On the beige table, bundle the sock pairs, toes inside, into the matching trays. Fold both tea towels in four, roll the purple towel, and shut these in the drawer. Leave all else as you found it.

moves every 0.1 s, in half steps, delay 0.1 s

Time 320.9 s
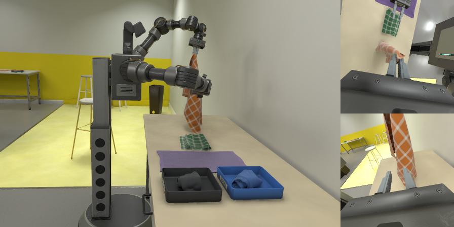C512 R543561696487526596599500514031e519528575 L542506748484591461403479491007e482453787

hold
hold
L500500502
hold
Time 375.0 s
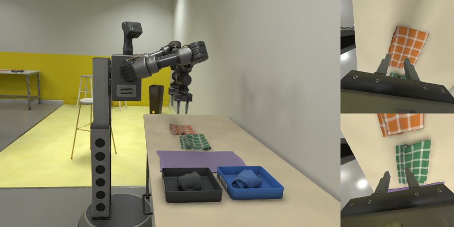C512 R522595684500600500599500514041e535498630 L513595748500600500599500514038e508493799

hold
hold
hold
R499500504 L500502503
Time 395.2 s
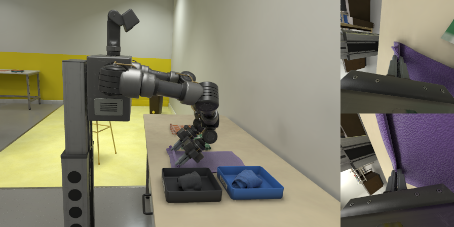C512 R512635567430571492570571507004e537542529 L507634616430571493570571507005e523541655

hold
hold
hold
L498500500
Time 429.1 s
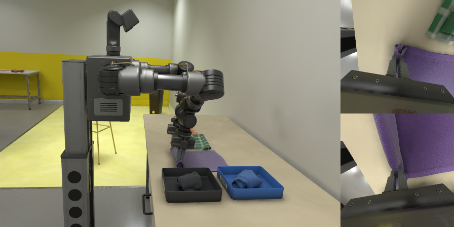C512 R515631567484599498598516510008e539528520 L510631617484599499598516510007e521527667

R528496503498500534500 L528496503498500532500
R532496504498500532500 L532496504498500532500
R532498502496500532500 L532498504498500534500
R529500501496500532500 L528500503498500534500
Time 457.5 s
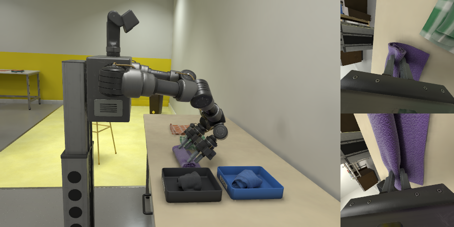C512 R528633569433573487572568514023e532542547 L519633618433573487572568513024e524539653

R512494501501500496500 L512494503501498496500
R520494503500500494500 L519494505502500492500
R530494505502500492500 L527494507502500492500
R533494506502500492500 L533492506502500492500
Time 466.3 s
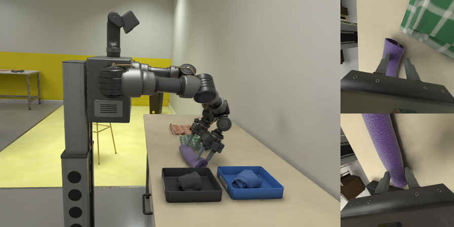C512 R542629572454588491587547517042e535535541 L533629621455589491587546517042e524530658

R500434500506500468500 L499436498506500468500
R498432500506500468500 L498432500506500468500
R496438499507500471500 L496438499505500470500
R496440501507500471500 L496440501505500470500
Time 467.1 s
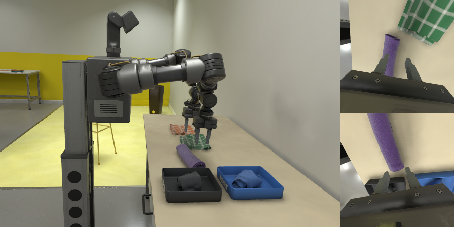C512 R541605571494600499598506519045e538512518 L531605620494600499598506519045e517509672

L498484500502500492500
L502500500
hold
hold
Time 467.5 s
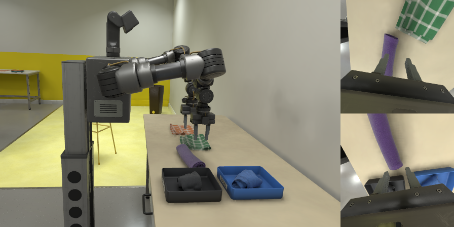C512 R541602571500600500598500519045e537508515 L531602620500600500598500519045e516504672

hold
hold
hold
hold
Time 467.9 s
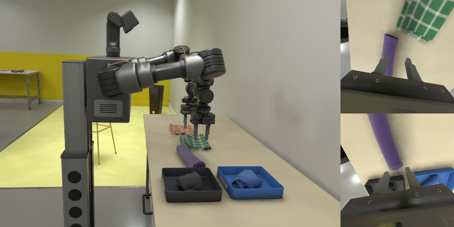C512 R540602571500600500598500519045e537508515 L531602620500600500598500519045e516504672

L502502500
hold
hold
hold
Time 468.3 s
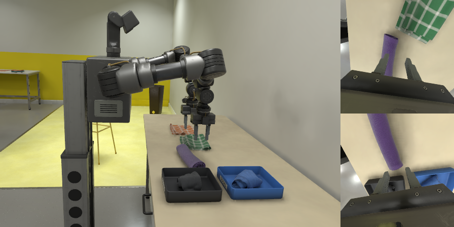C512 R540602571500600500598500519045e537508515 L531602620500600500598500519045e516504672

B500500499
B500500495
B500500488
B500500479
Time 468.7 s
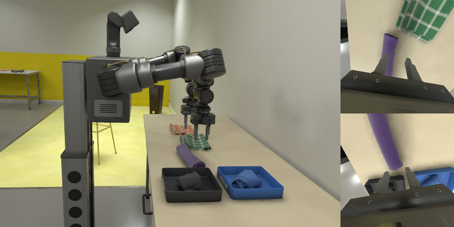C512 R540602570500600500598500518045e537508515 L531602620500600500598500518045e516504672

B500500472
L501498496 B500500466
B500500460
L500500498 B500500454
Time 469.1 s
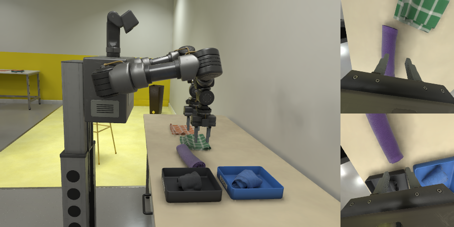C512 R540602560500600500600500510045e532508506 L535602610500600500600500510045e523504665

R498498498 B500500448
B500500443
B500500437
B500500433
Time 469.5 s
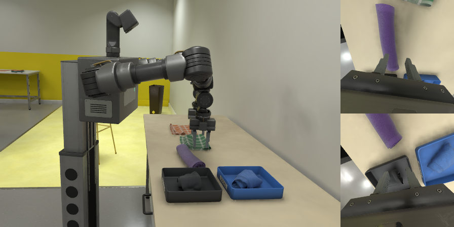C512 R536602542500600500600500494045e521508490 L539602592500600500600500494045e536504648

B500500427
R500500498 B500500424
L498498498 B500500420
B500500418
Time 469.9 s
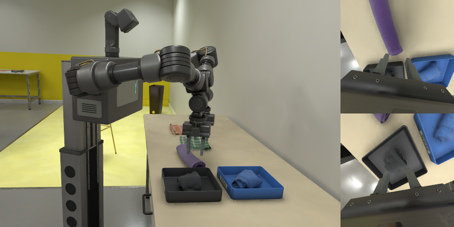C512 R527602518500600500596500474045e502508472 L540602566500600500596500474045e548504623

R498500500 B500500414
L499500498 B500500413
B500500413
B500500412
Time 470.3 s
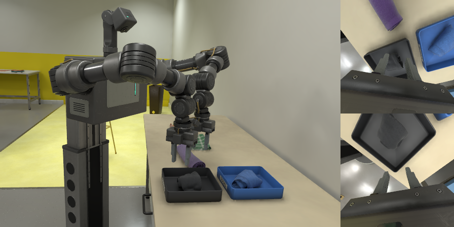C512 R509602493500600500587500451045e474508455 L534602537500600500587500451045e556504590

B500500410
B500500411
B500500412
B500500413
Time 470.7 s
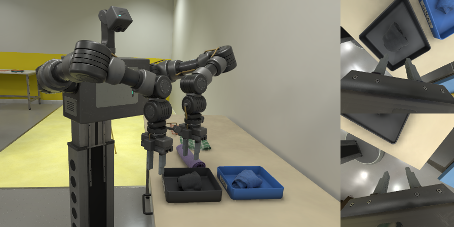C512 R486602473500600501572500430045e442508445 L521602509500600500572500430045e556504555

B500500415
B500500418
B500500421
B500500425
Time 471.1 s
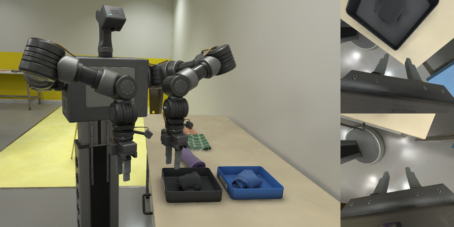C512 R460602460500600501552500415045e410508443 L502602486500600500552500415045e547504522

B500500428
B500500433
L501500503 B500500438
B500500444
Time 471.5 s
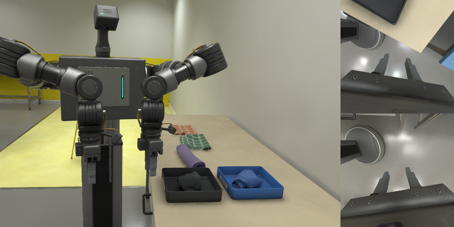C512 R435602455500600500534500406045e383508448 L482602471500600500534500406045e533504497

B500500449
B500500454
R502500501 L502498501 B500500461
B500500467
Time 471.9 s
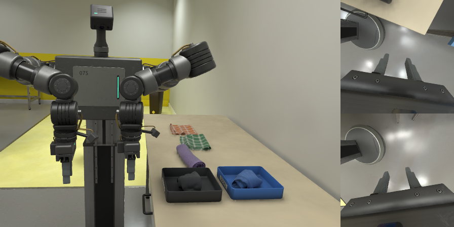C512 R418602454500600500520500402045e364508456 L467602464500600500520500402045e520504481

B500500474
L502500500 B500500481
R502500500 B500500488
R504500501 L504500501
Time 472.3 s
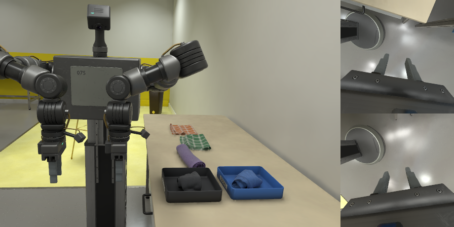C512 R410602454500600500513500401045e355508460 L459602461500600500513500401045e513504473

B495500499
B485500500
B473500500
R499494508 B462500500
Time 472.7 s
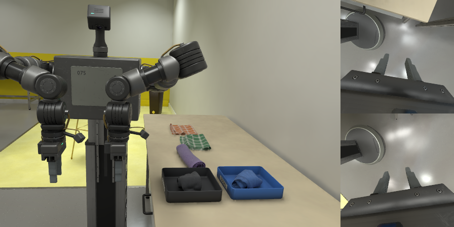C512 R410602457500600501513501401045e354508464 L459602463500600500513500401045e512504475

B452500501
B443500501
B438500501
L500500502 B433500500
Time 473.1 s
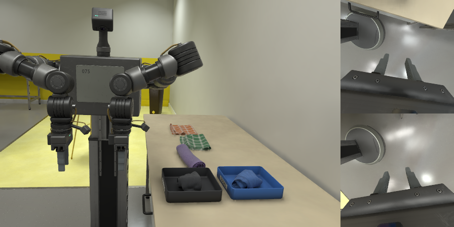C512 R409602479500600500513500401045e353508482 L458602485500600500513500401045e511504494

B431500500
B431500500
B434500501
B437500501
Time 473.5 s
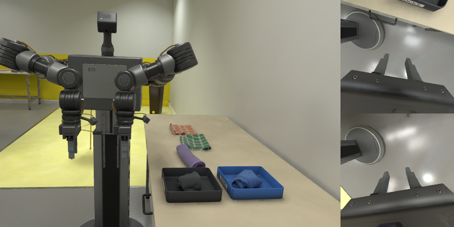C512 R407601507500600500513500401045e352508510 L457602514500600500513500401045e510504522

B443500500
B452500500
B462500500
B473500500
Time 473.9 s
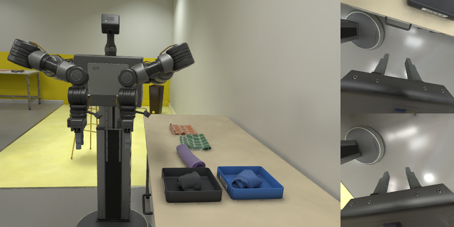C512 R406601530500600500513500401045e351508534 L456601537500600499513499401045e509504546

B485500500
B494500503
B496500514
B492500530
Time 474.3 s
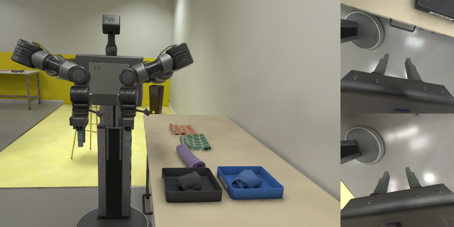C512 R406602535500600500514500401045e350508542 L456602542500600500514500401045e508504554

R504498503 L504500503 B486499547
R506496508 B481499560
L506496508 B479499568
L503498505 B478498572
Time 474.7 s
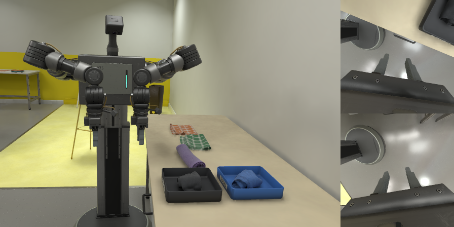C512 R423602541500600500527500404045e364508540 L471602555500600500527500404045e519504570

L498500499500498500500 B477498573
B478498568
B482499558
B486499546
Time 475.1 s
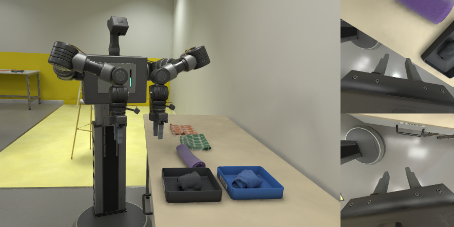C512 R445602554500600500546500411045e388508541 L489602577500600500547500412045e533504603

B490499532
R498502496500500500500 B495500516
R496502495 L497500493
L496500495500502500500
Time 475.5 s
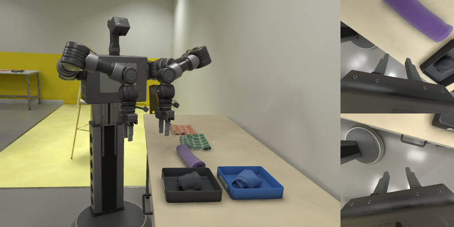C512 R452602560500600500553500415045e399508543 L495602587500600500554500416045e538504620

R497500498
hold
hold
hold
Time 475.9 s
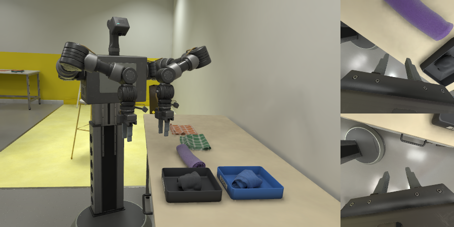C512 R452602560500600500553500415045e398508543 L494602586500600500553500415045e537504619

hold
hold
E496503
E482513
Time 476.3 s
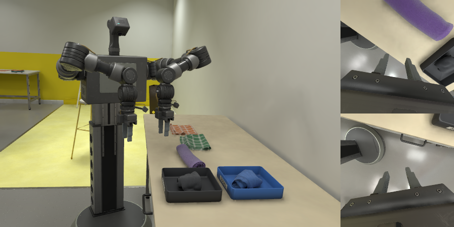C512 R452602560500600500553500415045e399508543 L494602586500600500553500415045e537504619

E468524
E465526
hold
hold
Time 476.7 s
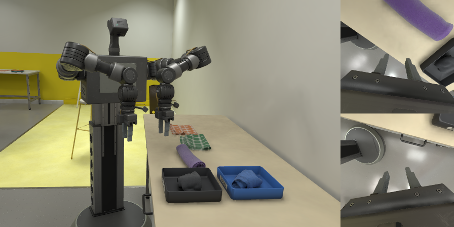C512 R452602560500600500553500415045e399508543 L494602586500600500553500415045e537504619

hold
hold
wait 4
R500504500 L500498500
R500512500e500512500 Le500502504
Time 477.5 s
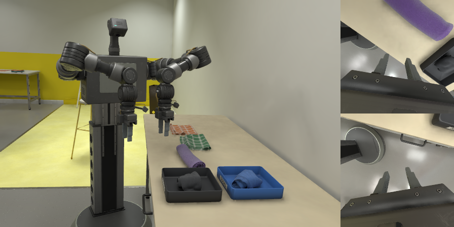C512 R452602560500600500553500415045e399508543 L494602586500600500553500415045e537504619

R500520500e500520500 Le499504506
R500526500e500528500 Le500508509
R500528500e500530500 Le500508509
R500536500e500536500 Le499510511
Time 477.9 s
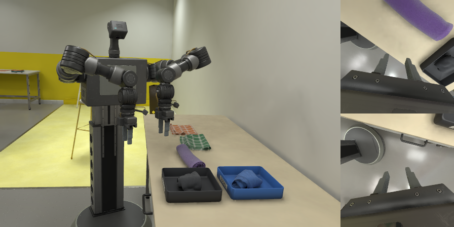C512 R452606560500600500553500415045e399511543 L494602586500600499553500415045e537505620

R500540500e500540500 Le498510512
R500544500e500544500 Le497512514
R500544500e500546500 Le497514514
R499546502e500546500 Le497514514
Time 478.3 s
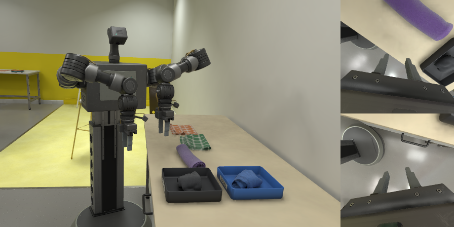C512 R452614560500600500553500415045e399519543 L494602586500600499553500415045e537507623

R499546502e500546500 Le497514514
R500546500e500544500 Le497514514
R500542500e500544500 Le497516514
R500540500e500542500 Le496516516
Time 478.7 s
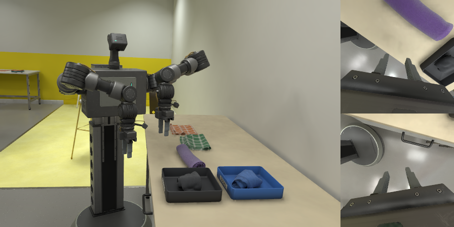C512 R452623560500600500553500415045e399528543 L494602586500600499553500415045e537510625

R500534500e498536499 Le495514513
R500530500e500530500 Le496512512
R500524500e500524500 Le496510507
R499520502e500520500 L499502502
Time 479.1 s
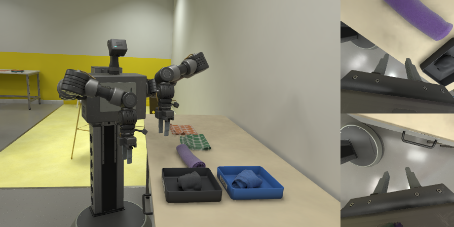C512 R452630560500600500553500415045e399535543 L494601586500600499553500415045e536512628

hold
R500504500
hold
hold
hold
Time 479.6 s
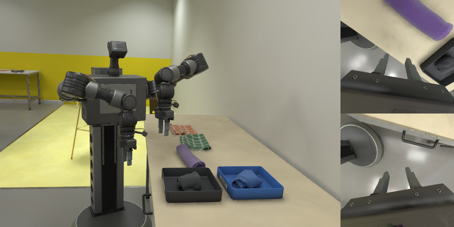C512 R452632560500600500553500415045e399538543 L494602587500600500553500415045e536513629

R494508495508512497500
R489518487515524492500
R485524481521534490500
R485524481521534490497
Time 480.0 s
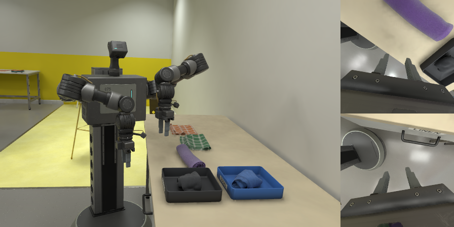C512 R451634558503600506545504411045e395540541 L494602587500600499553500415045e536514629

R489522483521534490500
R492522485519534490500
R495522484519534490500
R495522484521532490500
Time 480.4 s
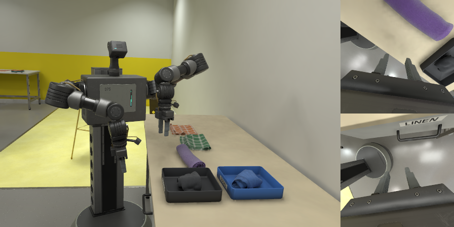C512 R449638555512598518523515404042e384548536 L494602587500600499553500415045e536514629

R497522485522532489500
R499522484522534489500
R500524487519534490500
R500524487519534490500
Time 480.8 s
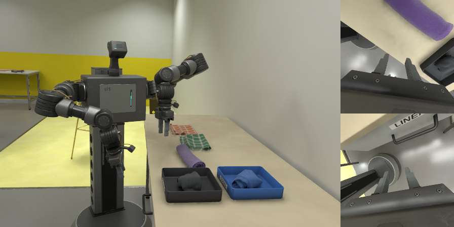C512 R448642552524593528503528404042e374557533 L494602586500600500553500415045e536514629

R502522488519532490500
R503522486521532490500
R505522487521532490500
R505524487521534490497
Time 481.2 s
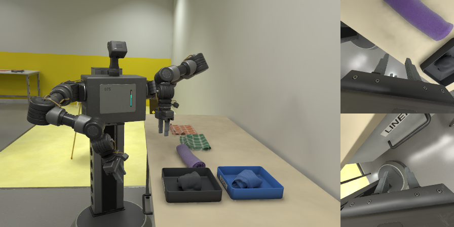C512 R449647549537587533485541410042e365565533 L494602587500600500553500415045e536514629

R506524488520534488500
R509522487519534490500 L500500500
R511522488521534490500
R513522489521532490500
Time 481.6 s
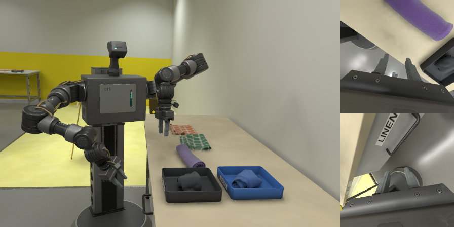C512 R450651547550579535468554422039e358575534 L494602586500600500553500415045e536514629

R513524489519532490500
R515524488519532490500
R517524489519534490500
R519524490521534490500
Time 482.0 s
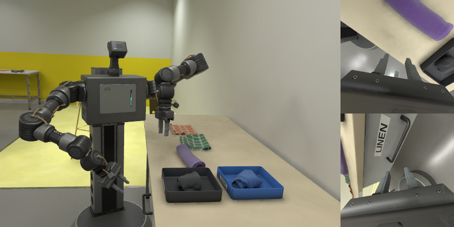C512 R453656544562571533457566438039e353583536 L494602586500600500553500415045e536514629

R520524488521534490500
R522524489520534488500
R523526490519534490500
R526526489519534490500e494544520
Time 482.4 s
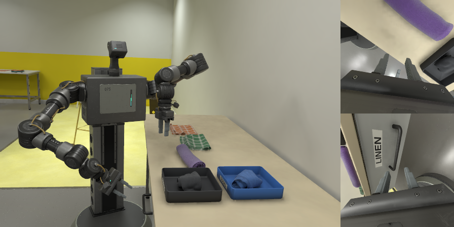C512 R457661542574562526450576459039e350593540 L494602586500600500553500415045e536514629

R528524490521532490500
R528526490521532490497
R528526490521534490500
R527524491519532490500
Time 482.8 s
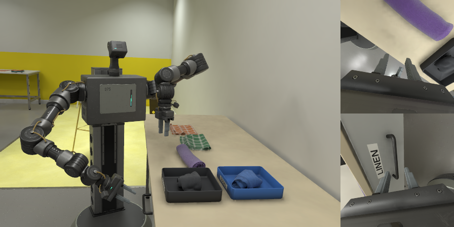C512 R462666540582555517448584482039e349602544 L494602586500600500553500415045e536514629

R518516496513522493500
R508506497
hold
hold
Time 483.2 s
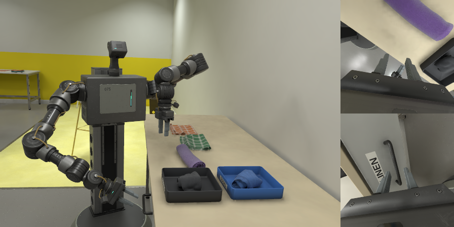C512 R465669539586550511450586494036e350608547 L494602586500600500553500415045e536514629

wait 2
R516508504
R533516506498500499496
R546520508
R545520505500500500494
R544520507
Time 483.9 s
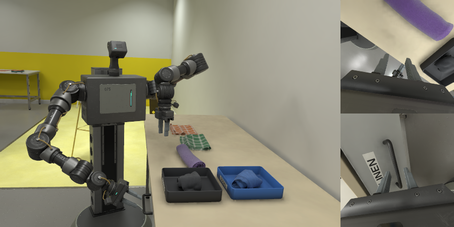C512 R470671540586550510451587494032e355611548 L494602586500600500553500415045e536514629

R541520508
R527512505
hold
R500500500
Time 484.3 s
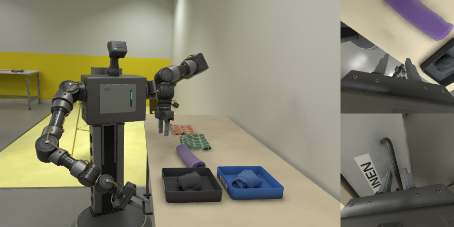C512 R478675541586550511450587494030e363613550 L494602586500600500553500415045e536514629

R498500499500500500470
hold
R500500500
hold
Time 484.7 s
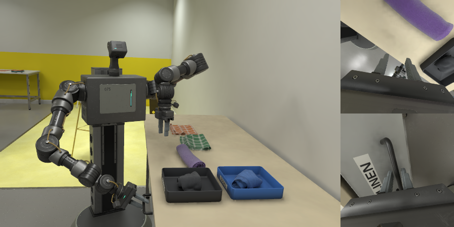C512 R478675541586550511450587494015e363613550 L494602586500600500553500415045e536514629

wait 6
R497498501
R491498500
R485498499
R479498498
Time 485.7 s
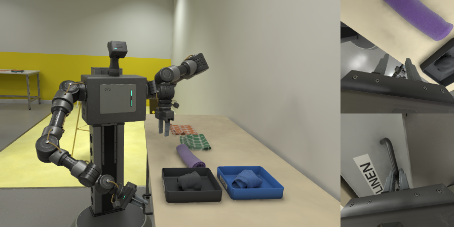C512 R478675541586550511450587494012e363613550 L494602586500600500553500415045e536514629

R470498498
R459498497 L496498500
R451498495
R449498494
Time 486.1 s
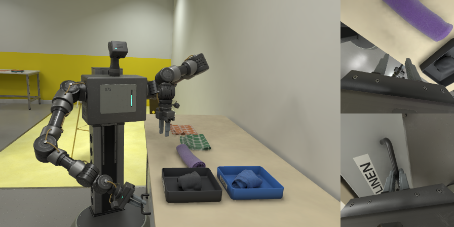C512 R475675541586550511450587494012e361613549 L495602586500600500553500415045e536514629

R449498494
R449498494
R445498494 L499498502
R438498493
